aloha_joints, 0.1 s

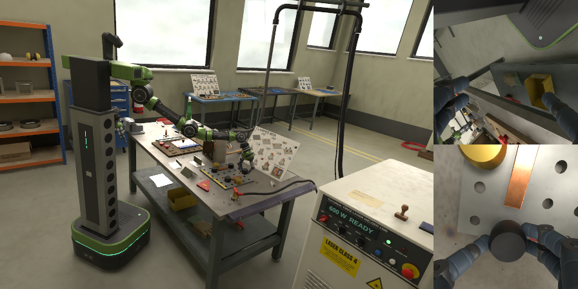R joints 66 51 41 -25 -60 -139, 333 -896 805, 0 0 -100, 19 98 0, 35, tips 0 -25 144, 12 26 146, -12 27 147. L joints 0 -27 142 17 -103 -130, 251 96 823, -31 -66 -69, 68 35 -64, 89, tips 0 54 145, 12 -53 147, -12 -53 147. Torso joints 518. Base. Camera -1273 -1316 1617, 86 35 -36, 41 -91 10
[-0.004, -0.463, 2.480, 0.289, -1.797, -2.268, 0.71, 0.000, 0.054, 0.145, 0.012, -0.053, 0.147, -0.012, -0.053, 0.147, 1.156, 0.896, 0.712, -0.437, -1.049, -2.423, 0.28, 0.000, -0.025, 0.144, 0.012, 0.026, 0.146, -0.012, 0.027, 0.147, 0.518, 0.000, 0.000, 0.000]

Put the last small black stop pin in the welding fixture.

[-0.003, -0.463, 2.480, 0.290, -1.796, -2.269, 0.71, 0.000, 0.054, 0.145, 0.012, -0.053, 0.147, -0.012, -0.053, 0.147, 1.157, 0.906, 0.663, -0.451, -1.018, -2.396, 0.16, 0.000, 0.006, 0.131, 0.012, -0.001, 0.136, -0.012, -0.002, 0.136, 0.518, 0.000, 0.000, 0.000]
